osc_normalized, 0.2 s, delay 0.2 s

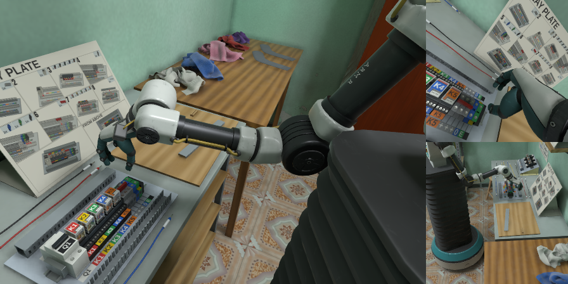R 527 -323 864, 0 0 -100, 92 -39 0, 42, tips 15 18 124, 24 75 126, 6 75 125, -10 40 63, -22 39 58. Base. Camera 355 210 1322, -9 -81 -57, -99 3 11

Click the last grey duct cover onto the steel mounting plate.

[-0.223, -0.254, 0.002, -0.001, -0.005, -0.034, 0.14, 0.000, 0.000, 0.000, 0.000, 0.000, 0.000, 0.000, 0.000, 0.000, 0.000, 0.000, 0.007, 0.000, 0.000, 0.000, 0.000, 0.000, 0.000]
